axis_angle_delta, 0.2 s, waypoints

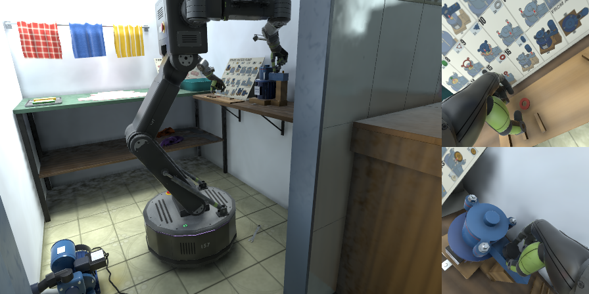R 561 24 957, 0 0 -100, 91 42 0, 17, tips 14 23 124, 15 68 125, 6 43 70, -10 40 62, -21 40 56. L 380 479 792, -1 1 -100, -99 -15 0, 23, tips 16 -21 106, 17 -73 107, 6 -44 74, -10 -41 66, -21 -39 60. Base. Camera -316 -1296 1027, 35 88 -32, 93 -38 -3

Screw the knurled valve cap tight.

right position: 0.0 0.1 0.1; rotation: 0.01 -0.01 -1.00 24.8; gripper: 0.3; thumb: 0.2 1.1 -0.2; index: 0.1 -1.0 -0.2; middle: 0.0 0.0 -0.2; ring: 0.0 0.0 -0.2; little: 0.0 0.0 -0.1
left position: 0.0 0.0 0.0; thumb: 0.0 0.0 0.0; index: 0.0 0.0 0.0; middle: 0.0 0.0 0.0; ring: 0.0 0.0 0.0; little: 0.0 0.0 0.0
base: 0.0 0.0 0.0
